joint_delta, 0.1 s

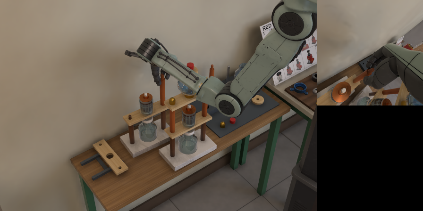R joints -12 17 92 -39 -102 77, 615 -15 320, 2 -1 -100, 26 -97 1, 30, tips 19 31 149, 31 80 149, 9 80 150, -13 50 73. Torso joints 838. Base. Camera -410 994 1509, 53 -51 -68, -71 -71 -2

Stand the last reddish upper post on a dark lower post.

R501509539493463469501t500500500i500501501m500500501r500499506
